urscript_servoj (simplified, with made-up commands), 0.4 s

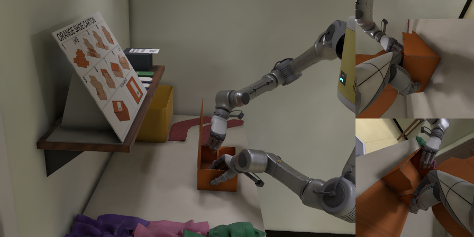R joints 17 56 -42 111 68 -43 -56, 538 -265 54, 35 -2 -94, 6 100 0, 0, tips 18 40 121, 20 53 123, 7 49 68, -11 47 60. L joints 22 25 -63 101 16 -30 -35, 545 -51 42, 66 -17 -73, 14 98 -11, 16, tips 16 -36 133, 24 -69 134, 6 -67 134, -11 -64 131. Torso joints 850. Base. Camera 673 1338 803, 0 -94 -35, -100 -1 1
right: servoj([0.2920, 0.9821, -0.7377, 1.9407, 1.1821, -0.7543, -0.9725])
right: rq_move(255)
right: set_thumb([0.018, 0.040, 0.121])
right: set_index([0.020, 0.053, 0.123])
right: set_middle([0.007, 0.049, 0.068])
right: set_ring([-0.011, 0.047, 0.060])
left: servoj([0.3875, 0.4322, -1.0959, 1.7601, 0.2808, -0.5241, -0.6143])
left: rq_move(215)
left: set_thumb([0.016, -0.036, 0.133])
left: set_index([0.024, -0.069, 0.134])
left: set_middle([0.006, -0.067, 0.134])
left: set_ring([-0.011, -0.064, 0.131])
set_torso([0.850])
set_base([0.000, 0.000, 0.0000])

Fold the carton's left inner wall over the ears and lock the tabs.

right: servoj([0.2969, 0.9809, -0.7407, 1.9346, 1.1926, -0.7587, -0.9772])
right: set_thumb([0.017, 0.058, 0.114])
right: set_index([0.024, 0.036, 0.111])
right: set_middle([0.007, 0.048, 0.068])
left: servoj([0.3939, 0.4207, -1.1038, 1.7049, 0.2975, -0.4988, -0.6231])
left: rq_move(252)
left: set_thumb([0.018, -0.060, 0.124])
left: set_index([0.024, -0.057, 0.130])
left: set_middle([0.006, -0.060, 0.132])
left: set_ring([-0.011, -0.061, 0.130])
set_torso([0.849])
set_base([0.000, 0.000, -0.0003])
